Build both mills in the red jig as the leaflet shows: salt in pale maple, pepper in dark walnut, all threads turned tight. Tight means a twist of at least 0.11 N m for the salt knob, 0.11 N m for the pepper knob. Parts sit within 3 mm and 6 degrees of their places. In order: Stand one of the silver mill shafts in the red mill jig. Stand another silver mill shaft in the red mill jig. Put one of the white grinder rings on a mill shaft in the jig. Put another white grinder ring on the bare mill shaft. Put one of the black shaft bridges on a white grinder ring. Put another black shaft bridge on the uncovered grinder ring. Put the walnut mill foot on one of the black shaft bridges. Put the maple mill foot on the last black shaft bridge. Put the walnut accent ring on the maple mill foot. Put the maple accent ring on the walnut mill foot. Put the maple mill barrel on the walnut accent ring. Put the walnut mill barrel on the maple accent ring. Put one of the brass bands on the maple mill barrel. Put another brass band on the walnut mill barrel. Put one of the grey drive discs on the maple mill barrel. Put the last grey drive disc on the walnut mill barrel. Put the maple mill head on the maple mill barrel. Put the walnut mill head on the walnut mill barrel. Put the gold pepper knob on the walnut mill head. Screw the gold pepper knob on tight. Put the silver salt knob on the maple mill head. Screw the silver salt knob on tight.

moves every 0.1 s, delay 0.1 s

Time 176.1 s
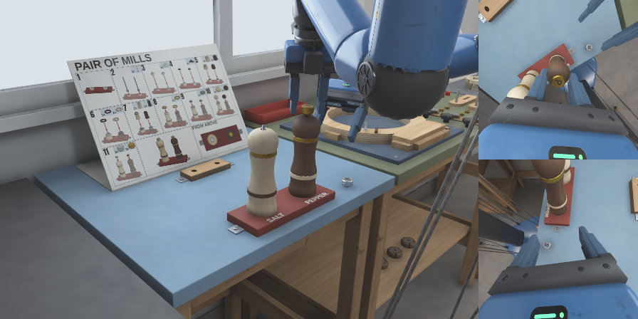C522 R552580483460571441417500556077e620525453 L533560459500600507600500497041e547525382

hold
hold
hold
hold
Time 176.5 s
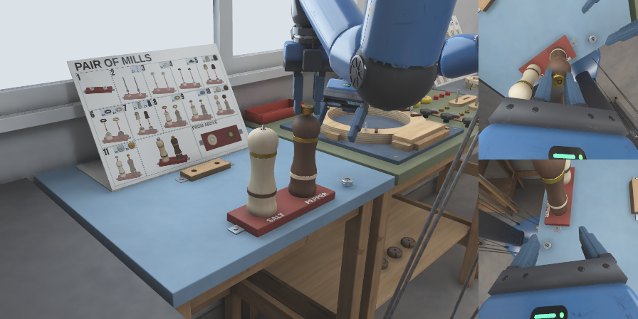C522 R552580483460571441417500556077e620525453 L533560459500600500600500496025e546525384

hold
hold
hold
L500500500500523500500
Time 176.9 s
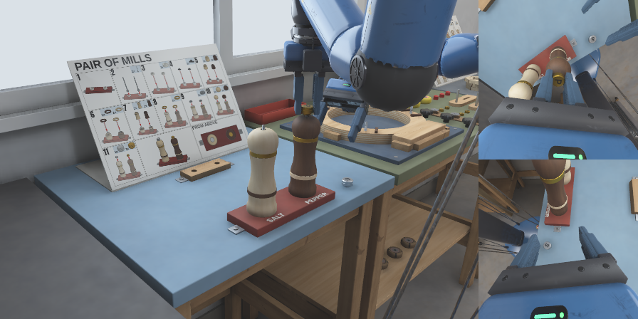C522 R552580483460571441417500556077e620525453 L533560459500600500600500496024e546525384

L500500500500546500500
L501500500500554500500
L500500499500554500500
L500500499500555500500
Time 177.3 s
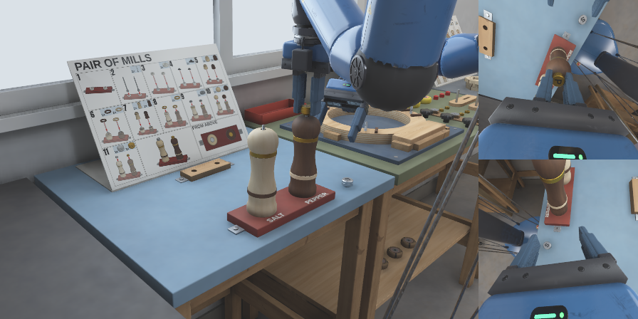C522 R552580483460571441417500556077e620525453 L533560459500600500570500429024e547525384

L500500500500555500500
L500500500500555500500
L500500500500554500500
L500500500500555500500
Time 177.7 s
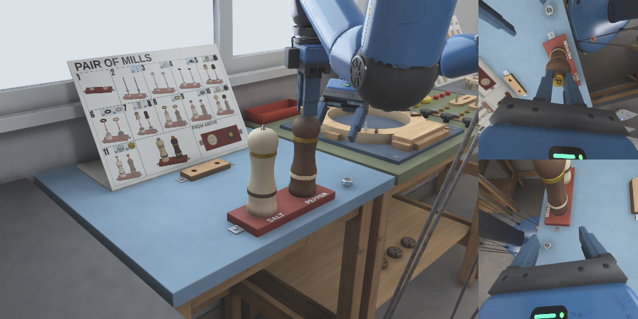C522 R552580483460571441417500556077e620525453 L533560459500600500495500400024e547525384

L500500500500555500500
L500500500500555500500
L500500500500555500500
L500500500500555501500
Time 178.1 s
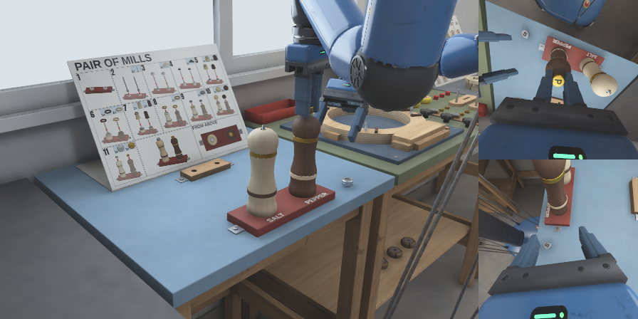C522 R552580483460571441417500556077e620525453 L533560459500600500422500437024e546525384

L500500500500554501500
L500500500500554500500
L500500500500555500500
L500500500500555500500
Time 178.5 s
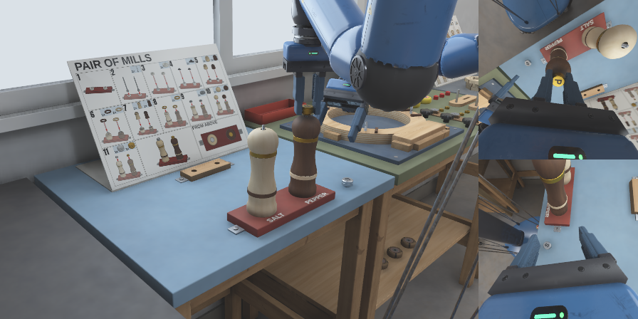C522 R552580483460571441417500556077e620525453 L533560459500600500401500515024e546525384

L500500500500555500500
L500500500500555501500
L500500500500555501500
L500500500500554500500
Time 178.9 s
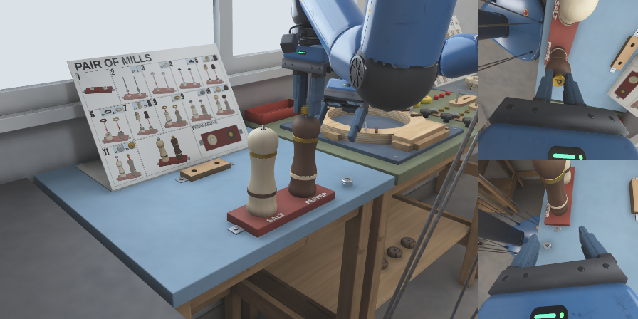C522 R552580483460571441417500556077e620525453 L533560459500600500445500584024e547525384

L500500500500554500500
L500500500500555500500
L500500500500555500500
L500500500500555500500
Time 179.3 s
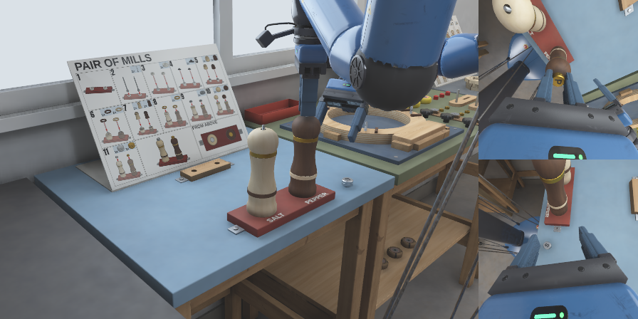C522 R552580483460571441417500556077e620525453 L533560459500600500524500597024e546525384

L500500500500555500500
L500500500500554500500
L500500500500551500513
L500500500501534500500
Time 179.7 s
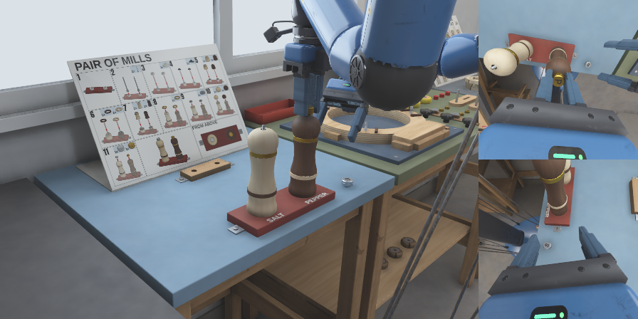C522 R552580483460571441417500556077e620525453 L533560459500600500587500549024e546525384

L500500500501514500500
hold
hold
hold
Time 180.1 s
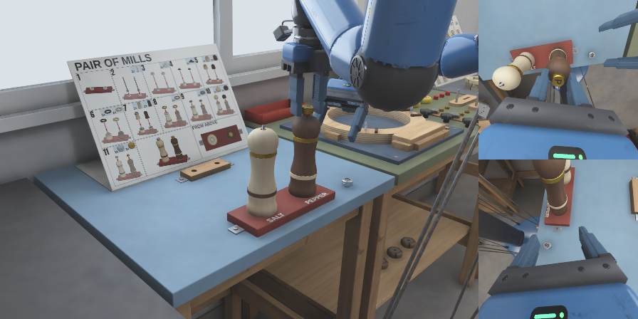C522 R552580483460571441417500556077e620525453 L533560459500600500593500538037e547525384

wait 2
L500499499500477500500
L500499499500454500500
L500500500500446500500
L500500500500445500500
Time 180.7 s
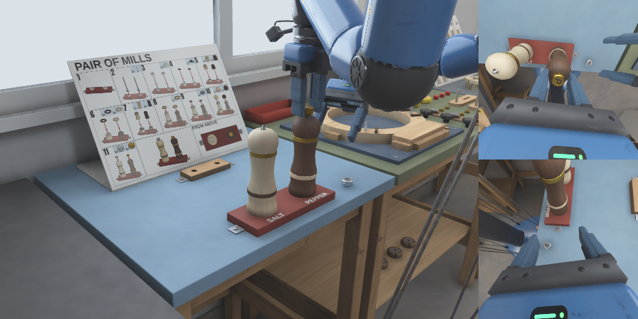C522 R552580483460571441417500556077e620525453 L533560459500600500567500574037e547525384

L500500500500445500500
L500500500500446500500
L500500500500446500500
L500499500500445500500
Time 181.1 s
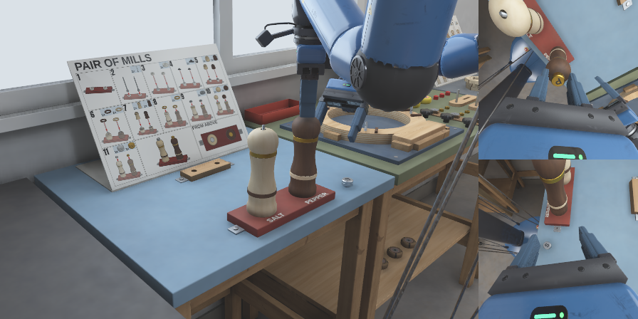C522 R552580483460571441417500556077e620525453 L533560459500600500491500600037e547525384

L500499500500445500500
L500500500500446500500
L501500500500446500500
L501500500500445500500
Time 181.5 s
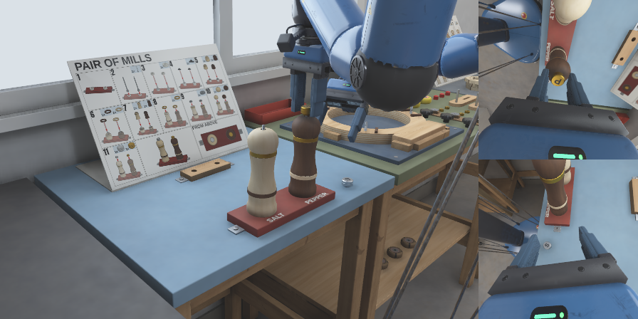C522 R552580483460571441417500556077e620525453 L533560459500600500420500560037e547525384

L500500500500445500500
L500500500500446500500
L500499499500446500500
L500499499500445500500
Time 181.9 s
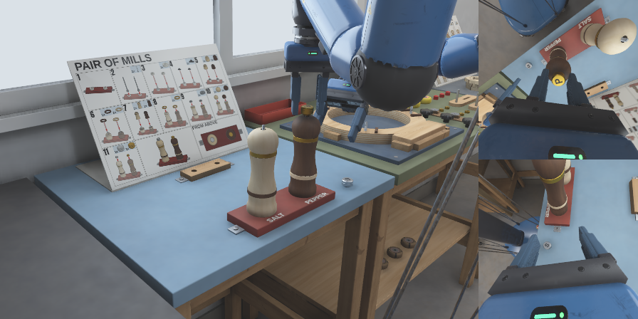C522 R552580483460571441417500556077e620525453 L533560459500600500402499481037e547525384

L500500500501445500500
L500500500501445500500
L500500500500446500500
L500500500500446499500
